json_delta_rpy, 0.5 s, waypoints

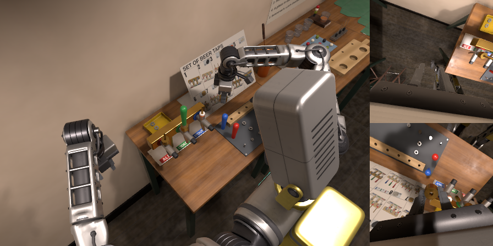R 452 -227 248, 0 0 -100, -58 82 0, 32. L 460 314 353, 0 0 -100, 0 -100 0, 34. Base. Camera 60 348 1052, 42 -38 -82, -70 -72 -3

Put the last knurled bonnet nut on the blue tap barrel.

{"right": {"position": {"x": 28.4, "y": 66.4, "z": 31.0}, "rotation": {"roll": 0.0, "pitch": 0.1, "yaw": 21.3}, "grip": 0.00}, "left": {"position": {"x": 0.0, "y": 0.2, "z": -0.1}}}
